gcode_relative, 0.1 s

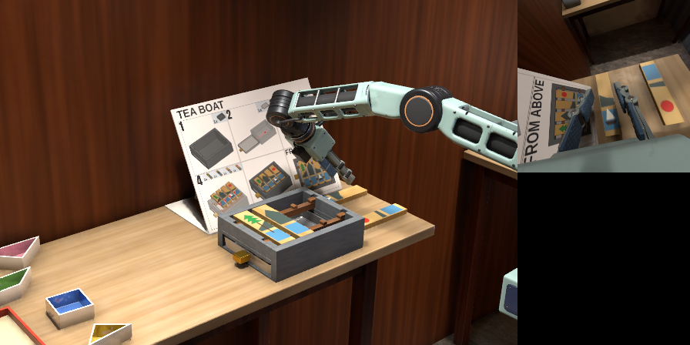R 701 -38 79, -4 -67 -74, -100 5 1, 48. Base. Camera -618 1421 943, 68 -61 -40, -67 -75 1

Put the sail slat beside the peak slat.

G91 G1 X-0.1 Y-0.1 Z-3.3 A0.1 B-0.1 C-0.3 S48.0
